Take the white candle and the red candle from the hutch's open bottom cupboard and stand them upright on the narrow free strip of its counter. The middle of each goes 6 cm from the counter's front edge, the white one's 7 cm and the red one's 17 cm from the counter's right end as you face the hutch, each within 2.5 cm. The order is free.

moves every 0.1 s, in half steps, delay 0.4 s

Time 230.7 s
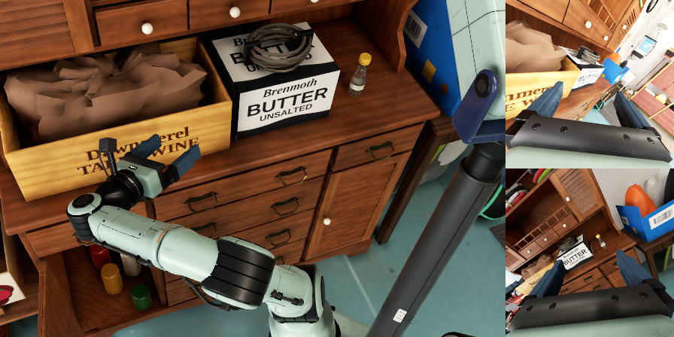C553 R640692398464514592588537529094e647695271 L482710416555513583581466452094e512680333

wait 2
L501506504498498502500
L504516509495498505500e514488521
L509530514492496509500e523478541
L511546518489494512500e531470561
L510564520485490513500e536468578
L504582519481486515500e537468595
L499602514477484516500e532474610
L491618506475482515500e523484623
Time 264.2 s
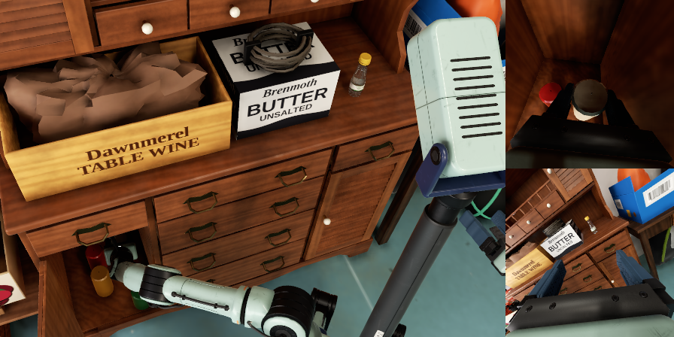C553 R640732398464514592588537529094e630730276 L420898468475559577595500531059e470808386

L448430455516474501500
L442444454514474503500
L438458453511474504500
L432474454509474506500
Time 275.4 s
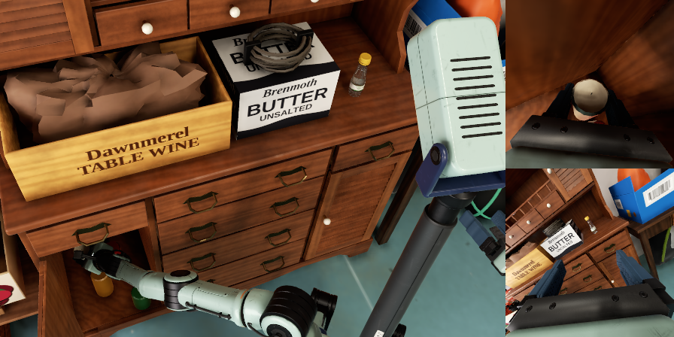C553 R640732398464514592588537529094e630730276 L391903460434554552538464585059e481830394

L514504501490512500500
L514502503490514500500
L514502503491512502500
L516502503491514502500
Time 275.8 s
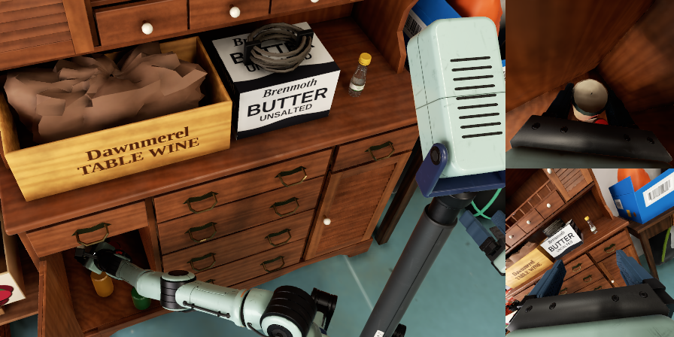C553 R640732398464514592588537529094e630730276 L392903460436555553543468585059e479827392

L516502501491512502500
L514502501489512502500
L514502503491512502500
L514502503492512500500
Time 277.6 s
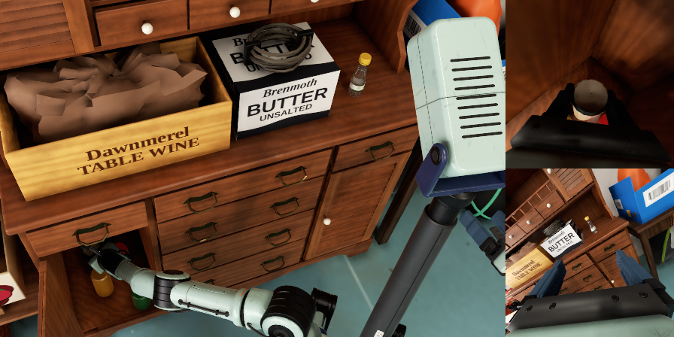C553 R640732398464514592588537529094e630730276 L398905461444562556560483578059e476822390

L498438500502508513500
L501428494503512515500
L510420492502516519500
L519420485502518519500
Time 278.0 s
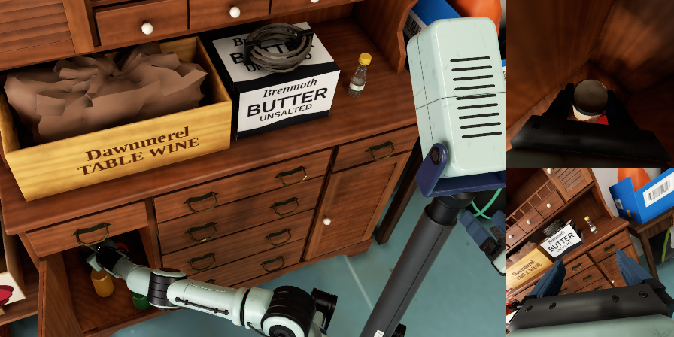C553 R640732398464514592588537529094e630730276 L398899461444560557562484577059e473817389

L529422479502520519500
L539434469501522515500
L546446460500522512500e485430440
L559460448497524507500e488434437
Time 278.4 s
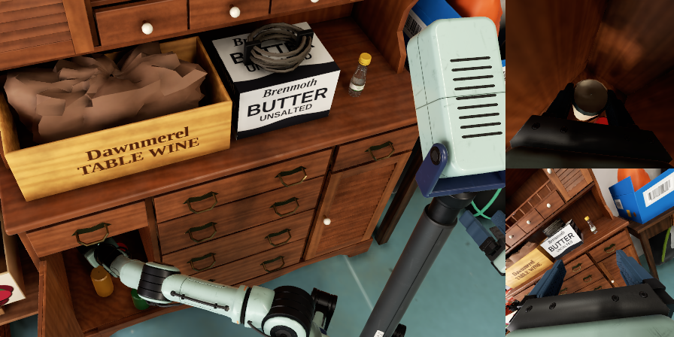C553 R640732398464514592588537529094e630730276 L398888460443554561568489573059e469805387

L571470436493524505500e491436431
L586478425491528502500
L598484415490530500500e501432433
L605490408490532498500e508426457
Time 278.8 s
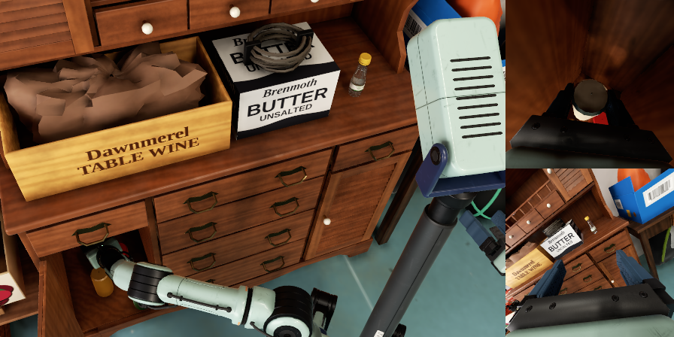C553 R640733398464514592588537529094e630730276 L404878455446550568576495564059e466792380

L611492403489534496500e515420487
L615492402489534496500e519422508
L617492403489534496500e522428525
L614490406491534496500e522438535
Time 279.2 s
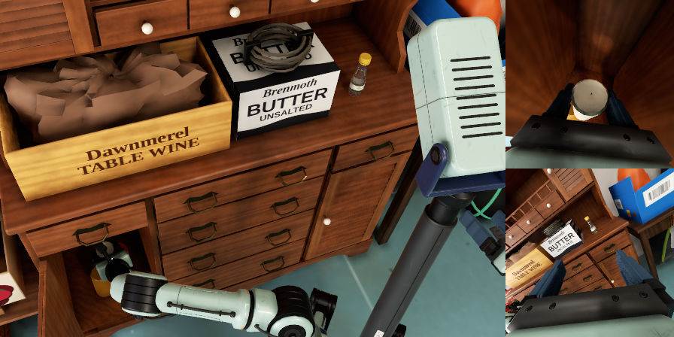C553 R640732398464514592588537529094e630730276 L418874443456553573585499552059e465781369

L609488411491534496500e522450545
L599486421493530497500e520462545
L587486431494528499500e516474542
L570486446496522499500e511482525
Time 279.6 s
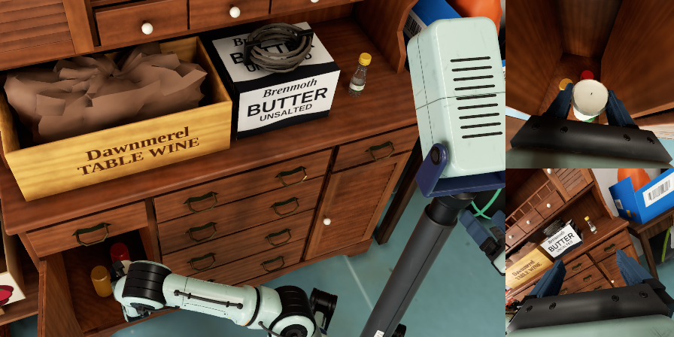C553 R640732398464514592588537529094e630730276 L437873427471558576593500535059e468768368

L553490459496518499500e508488520
L533492476498512500500e506494513
Le502498509
hold
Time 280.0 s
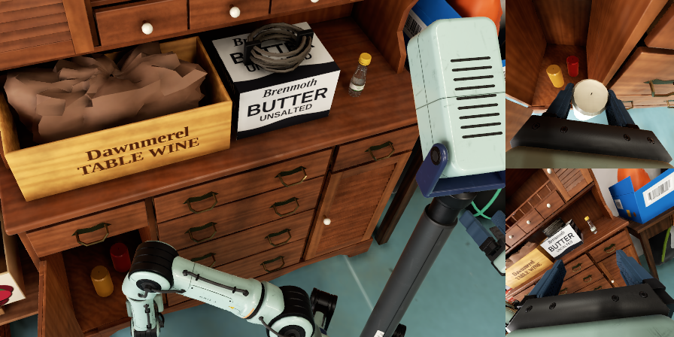C553 R640733398464514592588537529094e630730276 L454870413486562577598500518059e472760376

hold
L500500498
hold
R500498500 L500496498
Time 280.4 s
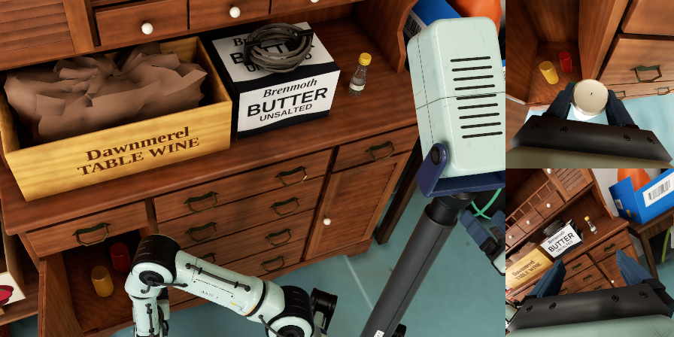C553 R640732398464514592588537529094e630730276 L458869410490563577599500513059e472759377

R500490500e491488504 L498486498e504490513
R500474498e487472506 L498472500e506476524
R500456498e483454505 L500456500e507462528
R498438498e485442505 L500440500e510446524
R498432498e487436504 L500430498e508438520
R498430498e491434502 L500430500e507434516
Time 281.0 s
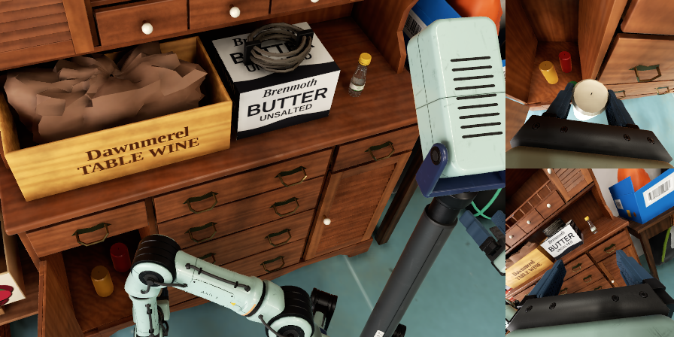C553 R640732398464514592588537529094e629730276 L458869410490563577599500513059e472759377

R500436498e496434501 L500434500e504438511
R500442500e498434500 L502440500e501442506
R502444500e500434500 L500442500e499444506
R502446502e502434498 L500444502e497446506
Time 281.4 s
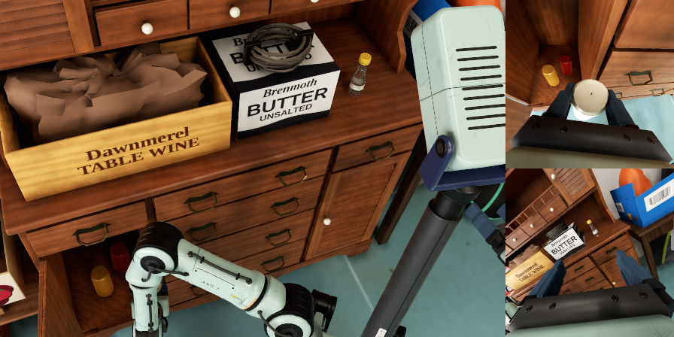C553 R640723397464514592588537529094e627721277 L458861410490563577599500513059e474751382

R502446500e502434498 L500444502e499446506
R502446500e502436498 L500446502e499446506
R500450500e502438500 L502446500e499448506
R502450502e500438502 L502446500e500450508
